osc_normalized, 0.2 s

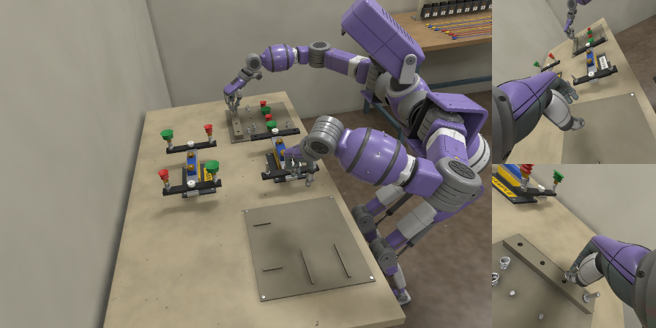R 639 -460 73, 7 1 -100, 98 17 7, 0, tips 15 37 125, 16 57 125, 7 44 66, -10 40 59. L 506 247 195, 0 0 -100, -38 93 0, 42, tips 15 -18 124, 24 -75 126, 6 -75 125, -10 -40 66. Base. Camera 706 982 825, -5 -80 -60, -99 13 -9

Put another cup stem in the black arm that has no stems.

[-0.048, 0.206, 0.103, 0.000, 0.000, 0.000, 1.00, 0.000, 0.000, 0.000, 0.000, 0.000, 0.000, 0.000, 0.000, 0.000, 0.000, 0.000, 0.000, 0.000, 0.000, 0.000, 0.000, 0.000, 0.000, 0.13, 0.000, 0.000, 0.000, 0.000, 0.000, 0.000, 0.000, 0.000, 0.000, 0.000, 0.000, 0.000, 0.000, 0.000, 0.000]
